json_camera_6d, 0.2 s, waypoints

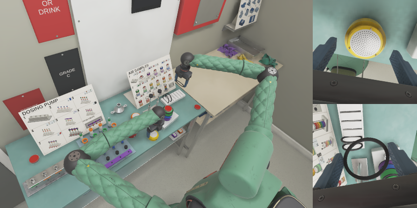R 177 -156 1396, -11 64 76, 75 56 -37, 75. L -15 191 1295, -12 65 75, 76 -42 50, 92. Base. Camera 1152, 12 -65 -75
{"right": {"position": [0.177, -0.156, 1.396], "rotation": [0.657, -0.525, 0.541, 0.746, 0.557, -0.365], "gripper": 0.075}, "left": {"position": [-0.015, 0.191, 1.295], "rotation": [-0.642, -0.626, 0.443, 0.757, -0.424, 0.498], "gripper": 0.092}, "base": [0.000, 0.000, 0.000]}

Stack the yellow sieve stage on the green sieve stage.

{"right": {"position": [0.177, -0.156, 1.396], "rotation": [0.657, -0.525, 0.541, 0.746, 0.557, -0.365], "gripper": 0.071}, "left": {"position": [-0.020, 0.206, 1.315], "rotation": [-0.641, -0.627, 0.442, 0.757, -0.424, 0.496], "gripper": 0.092}, "base": [0.000, 0.000, 0.000]}
